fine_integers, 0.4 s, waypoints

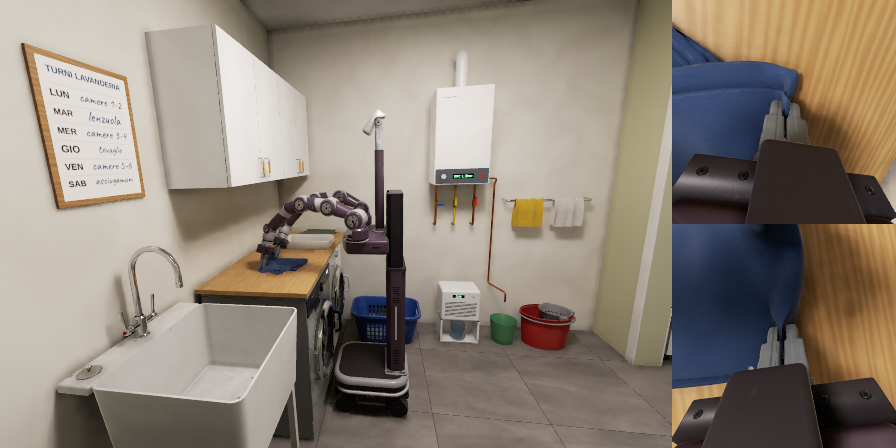R 620 -56 913, 21 56 -80, 97 -6 22, 7. L 633 114 908, 22 16 -96, 97 -7 21, 7. Base. Camera -83 1735 1484, 16 -97 -19, -99 -15 -3
62018,-5578,91294,-19390,-19647,-8422,735,63340,11434,90802,22263,21212,4229,669,0,0,0

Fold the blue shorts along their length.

63336,-6085,90935,-19417,-19811,-8814,413,64597,10870,90405,22071,21067,4635,464,32,-18,-1
